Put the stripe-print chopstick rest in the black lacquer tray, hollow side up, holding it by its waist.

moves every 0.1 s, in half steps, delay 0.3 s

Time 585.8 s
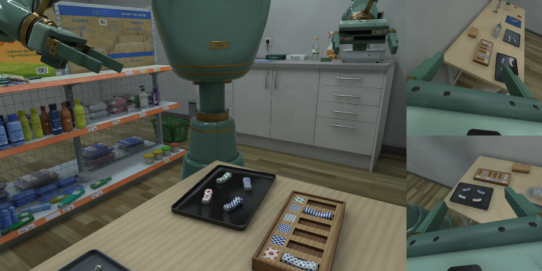C518 R452510393589546493498490401110e386464464 L591506431469540414406500534110e637458539

hold
R514498497500502502500
R537498492503506506500
R563498486505510510500
R582498480505514512500
R594498479507516513500
R600496476507516513491
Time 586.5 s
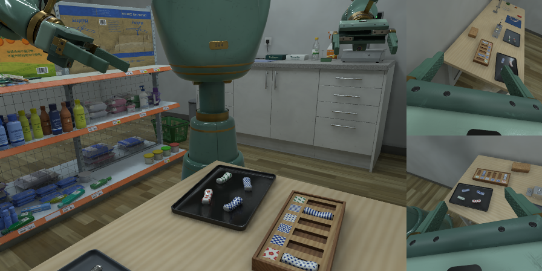C518 R457510392587548492495491400110e387464463 L591506431469540414406500534110e637458539

R602494476506516516500
R602496478506516516467
R600496478508516515500
R600496478508516515472
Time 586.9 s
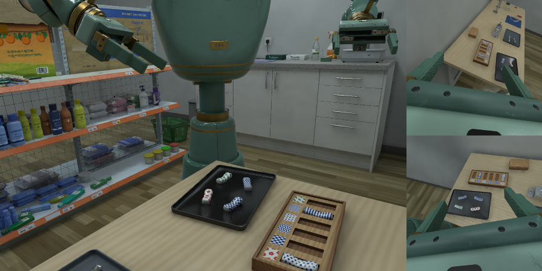C518 R476510387581557485485496401101e393465456 L591506431469540414406500534110e637458539

R600496476506518516500
R600498476506518516479
R600498478508516515500
R598498478508516515497
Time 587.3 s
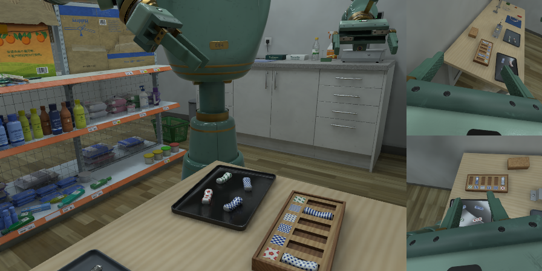C518 R498509382572566480474499403047e406462445 L591506431469540414406500534110e637458539

R598498478506518518500
R598498478506518518500
R595498481508516515500 L500498502
R585500482505516514500
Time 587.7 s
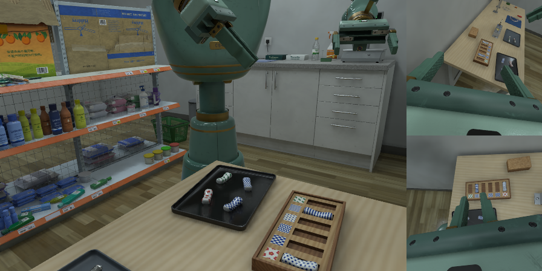C518 R518509377562575476463501407023e426459435 L591506431469540414406500534110e637458539

R571500485503514512500
R555500489503510510500
R533500493503506506500
R514500497
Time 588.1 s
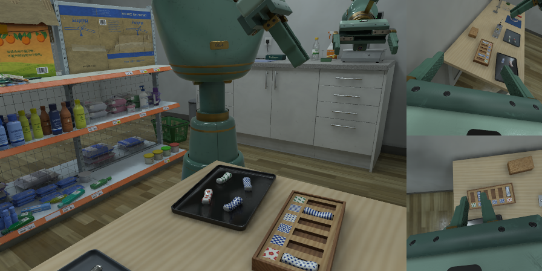C518 R538509372551582473452500412023e452454432 L591506431469540414406500534110e637457539

hold
hold
hold
R500504500 L500502500
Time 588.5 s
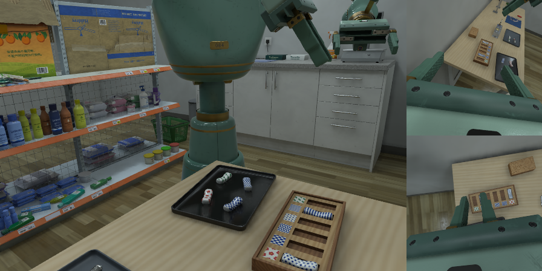C518 R544509370547584472449500414023e466452434 L591506431469540414406500534110e637457539

R500512500e500508498 L500510500e502506496
R498522502e498520496 L498522500e503514494
R498532500e495530494 L498534500e503524494
R500542500e497536494 L500542500e502534496
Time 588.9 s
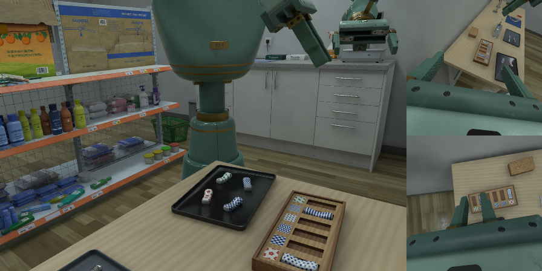C518 R544509370547584472449500414023e466452434 L591506431469540414406500534110e637458539

R500550500e499542494 L500548502e500542496
R500544500e497540494 L500544500e502538498
R498536500e495536492 L500538500e502534496
R498532500e495534490 L500532500e504530498
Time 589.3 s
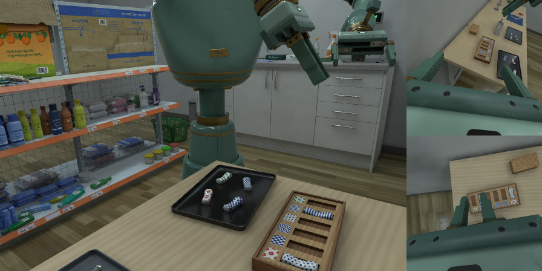C518 R544518370547584472449500414023e465458434 L591514431469540414406500534110e637463538

R498534500e495534490 L498532502e504530498
R500536502e495536490 L498536502e504532498
R500536502e495536490 L500536500e502534496
R500536500e495536490 L500536500e502534498
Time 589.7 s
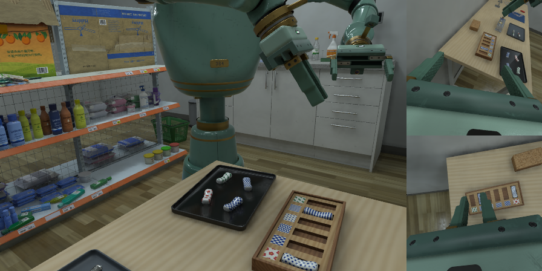C518 R544526370547584472449500414023e464465432 L591523431469540414406500534110e638470537

R500536500502500500500e495536490 L500536500e502534498
R500536500e493538489 L500536500e504534496
R500540500e491542487 L500540500e504536496
R498546500e491546487 L498546500e502542496
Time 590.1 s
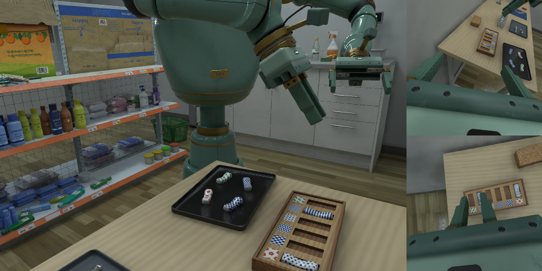C518 R544534370547584472449500414023e463473430 L591531431469540414406500534110e638477537

R498544500e491544487 L500544500e502540498
R500540502e491542487 L500540500e502538498
R500542502e491542487 L500542502e502538498
R500542500e491542487 L500540500e502538498
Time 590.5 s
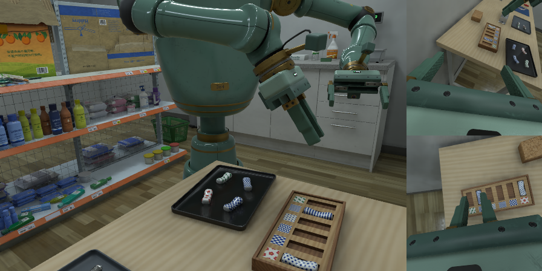C518 R544543370547584473449501414023e461482428 L591540430469540414406500534110e638485536

R500542500e491544487 L500542500e502540498
R500540500e490542485 L498542500e502540498
R498542502e490542485 L498544502e500540498
R498538502e490540485 L500538502e500536498
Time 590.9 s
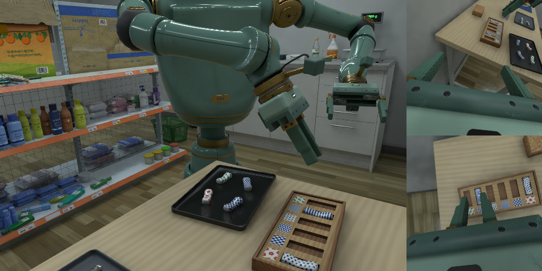C518 R544552370547584473449501414023e460491425 L591548430469540414406500534110e639493535

R500528500498500500500e488534483 L500528502e502528500
R500516500e490526485 L498518502e504520498
Le502508498
R500496502
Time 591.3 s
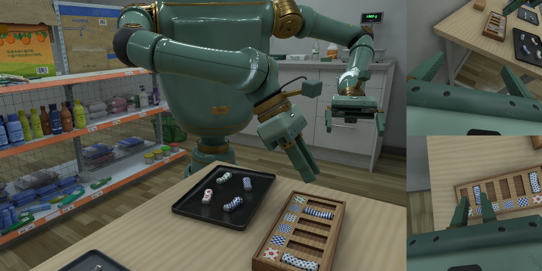C518 R544560370547584473449501414023e457500422 L591557431469540414406500534110e639501535

R500498504
hold
hold
R502516496
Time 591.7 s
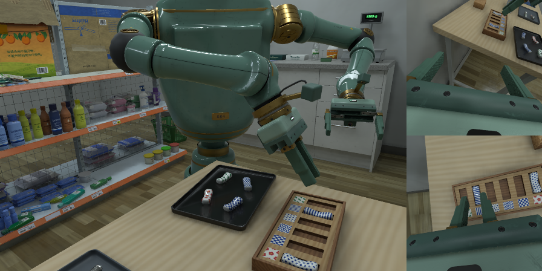C518 R544561370547584472449500414023e456502420 L591558431469540414406500534110e639503534

R505532493
R507540493500498500500
R505540493
R503536494
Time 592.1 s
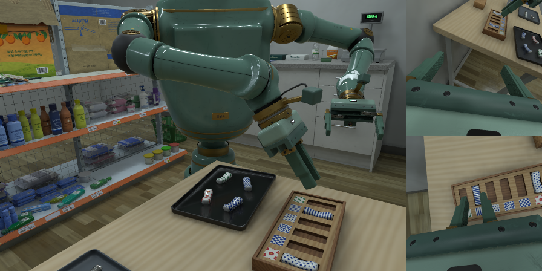C518 R544563370547584472449500414023e457503420 L591558431469540414406500534110e639503535

R502532498
R502524500
R498520500
R498514500
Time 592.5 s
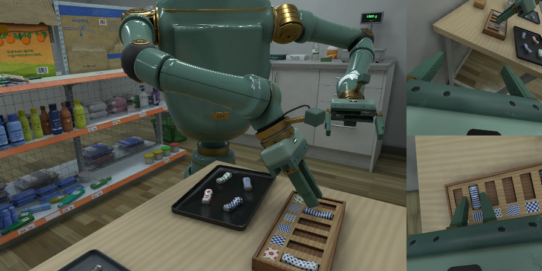C518 R545572368547584473450500413023e461508422 L591558431469540414406500534110e639503535

R500510500
R500506502
R500506502
hold
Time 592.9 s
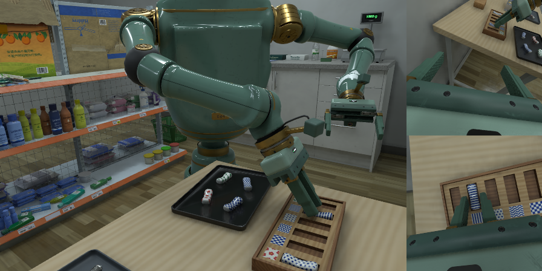C518 R545576368547584473450500413023e462511423 L591558431469540414406500534110e639503535

R500506502502500500491
hold
hold
hold
R500506502500500500497
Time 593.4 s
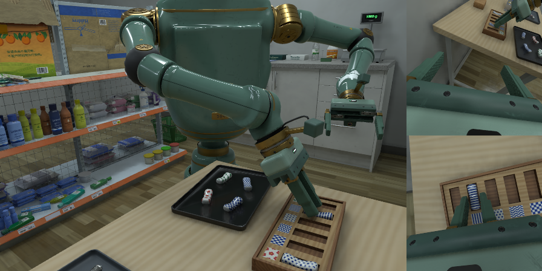C518 R545576368547584472450500414017e462511423 L591558431469540414406500534110e639503535

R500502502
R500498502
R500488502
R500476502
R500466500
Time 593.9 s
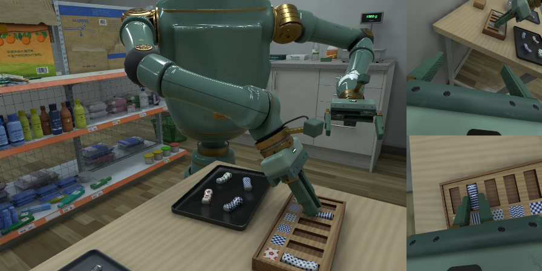C518 R545576368548583472450500414017e462511423 L591558431469540414406500534110e639503535

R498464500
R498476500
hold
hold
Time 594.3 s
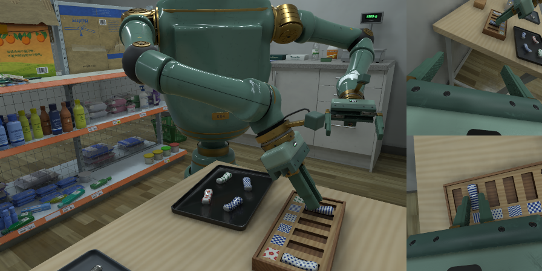C518 R545571368547584472450500413016e461509422 L591558431469540414406500534110e639503535

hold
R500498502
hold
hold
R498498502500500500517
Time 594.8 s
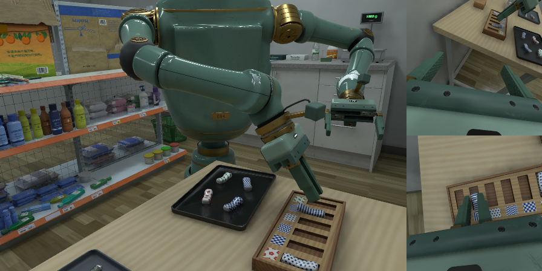C518 R545568368547584473450500414014e460507422 L591559431469540414406500534110e639503535

R496498502502500504500
R492498505505500510500
R491498507505500512500
R491498507505500510500
R494500503505500506500
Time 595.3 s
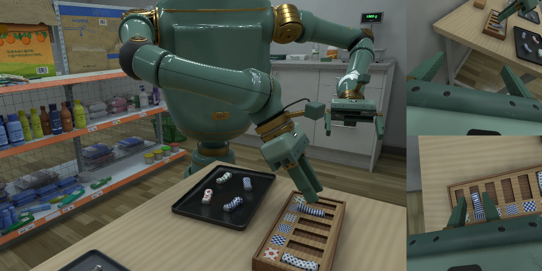C518 R545568369546585474450500414031e461506422 L591558431469540414406500534110e639503535

hold
R500500502500500502500
R500498502
hold
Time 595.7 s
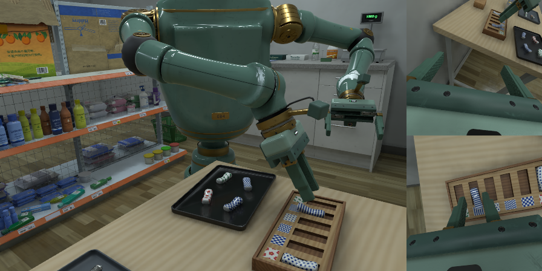C518 R543568370541588476450500414031e462505422 L591559431469540414406500534110e639503535

R498500500500498500495
R498508500500496500500
R498516500500494500500
R498520500500492500500
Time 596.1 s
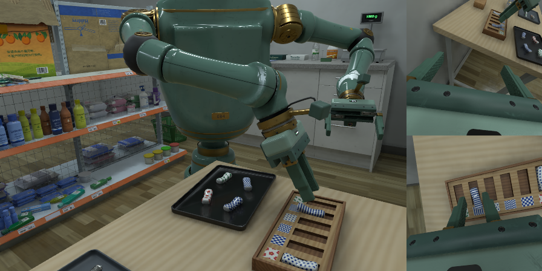C518 R543568370540588476450500414031e463504422 L591559431469540414406500534110e639503535

R498520500
R500518500500496498500
R500516500
R498514500500500500500
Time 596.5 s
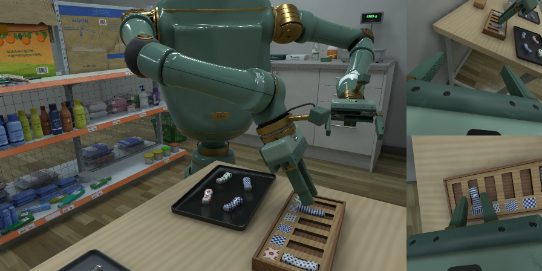C518 R543571370541588478453500411026e463506422 L591559431469540414406500534110e639503535

R498510500
R500506500
R500504502
hold
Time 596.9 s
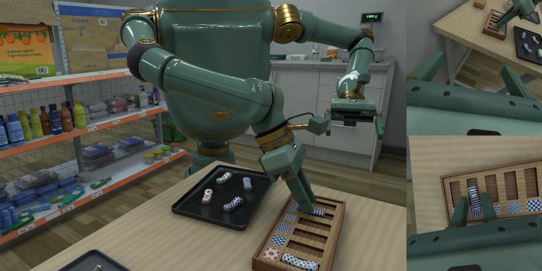C518 R543575370542588479455500411026e464508423 L591559431469540414406500534110e639503535

hold
hold
R500500500500500500488
hold
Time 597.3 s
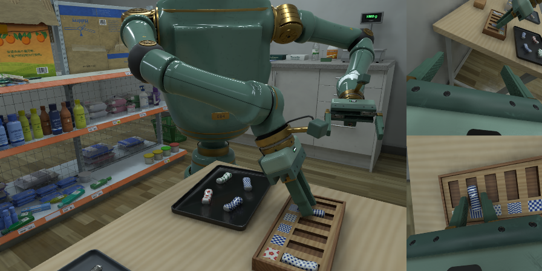C518 R543576370542588479455500411026e464509423 L591559431469540414406500534110e639503535

hold
hold
R500498500
R500494500
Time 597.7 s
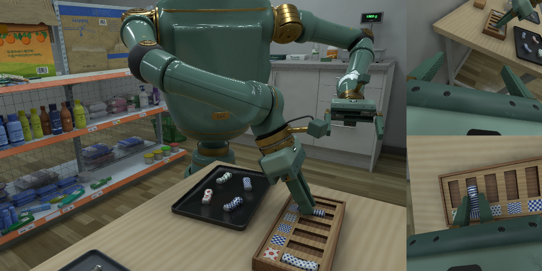C518 R543576369542588479455500411017e464509423 L591559431469540414406500534110e639503535

R500486500
R498478502
R498470500
R498464500
R500470500
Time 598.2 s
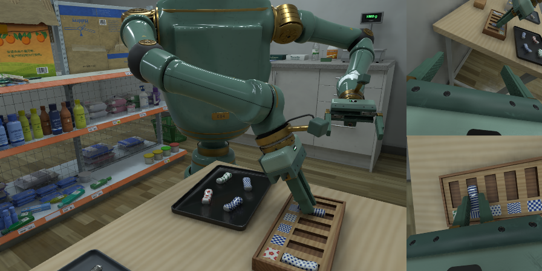C518 R543575369542588479455500411017e464508423 L591559431469540414406500534110e639503535

R500484502
hold
hold
R500498500
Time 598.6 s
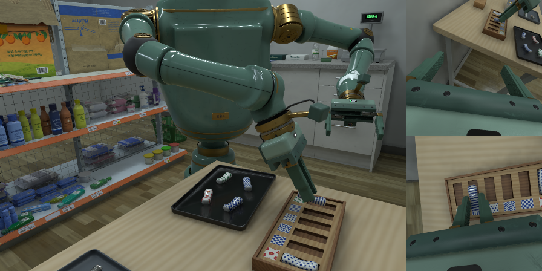C518 R543568369542588479455500411017e462505422 L591559431469540414406500534110e639503535

R491496507
R474492519498502496500
R453490535497502494500
R436490548497502492500
